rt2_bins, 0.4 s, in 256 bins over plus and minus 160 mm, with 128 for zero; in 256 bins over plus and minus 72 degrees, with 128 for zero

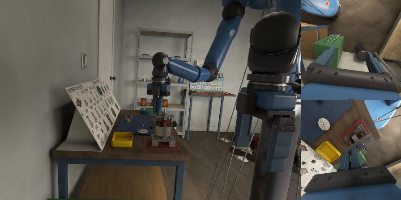R 487 15 163, 0 0 -100, -90 44 0, 9. L 345 510 201, 0 0 -100, 0 100 0, 94. Base. Camera 589 849 350, -8 -98 -16, -100 7 6

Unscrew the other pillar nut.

0 128 128 128 128 128 217 255 128 128 128 128 128 128 0 128 128 128
